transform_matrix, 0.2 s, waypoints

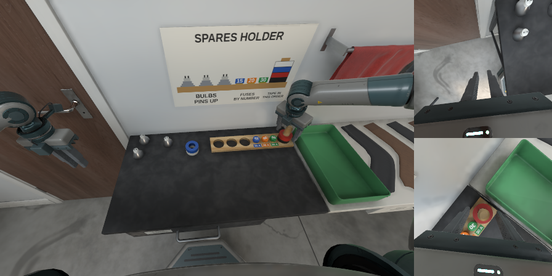R 600 -412 867, 16 -26 -95, -86 -51 0, 78. L 467 445 913, 1 -1 -100, -4 -100 1, 26. Base. Head -4 50. Camera 132 -5 1423, 64 -4 -77, -7 -100 0
right matrix: 0.489 -0.857 0.159 0.600 -0.818 -0.515 -0.258 -0.412 0.303 -0.004 -0.953 0.867; gripper: 0.078
left matrix: 0.999 -0.040 0.011 0.467 -0.040 -0.999 -0.012 0.445 0.011 0.011 -1.000 0.913; gripper: 0.026
base: 0.000 0.000 0.000
head: -0.069 0.871

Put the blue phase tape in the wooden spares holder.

right matrix: 0.483 -0.862 0.155 0.600 -0.819 -0.507 -0.268 -0.412 0.310 0.002 -0.951 0.894
